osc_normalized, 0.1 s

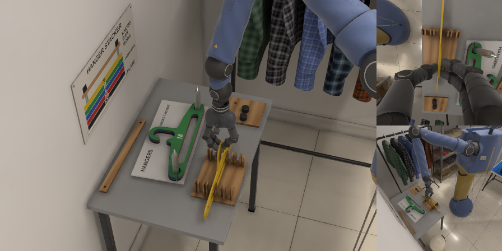R 225 -728 985, 0 0 -100, 53 -85 0, 2, tips 0 -13 176, 15 11 177, -15 11 177. Base. Camera 1211 302 2504, -45 -55 -71, -75 66 -3

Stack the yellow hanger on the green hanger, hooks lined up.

[0.000, 0.000, 0.000, 0.000, 0.000, 0.000, 1.00, 0.000, 0.051, -0.027, 0.000, -0.030, -0.017, 0.000, -0.036, -0.017, 0.000, 0.000, 0.000]
